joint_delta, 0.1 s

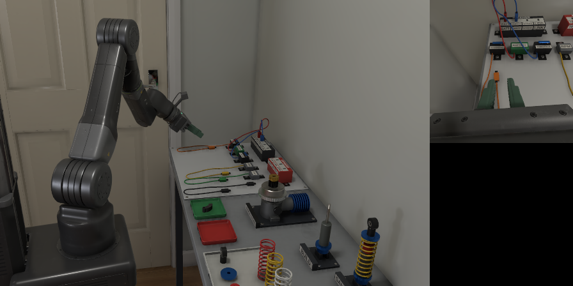R joints -60 47 93 -79 44 -56, 504 447 905, 78 -2 -63, -2 -100 1, 21. Torso joints 401. Base. Camera 68 -1015 1503, 30 87 -39, 95 -32 2

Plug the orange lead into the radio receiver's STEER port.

R505536483456494538500 B500500500
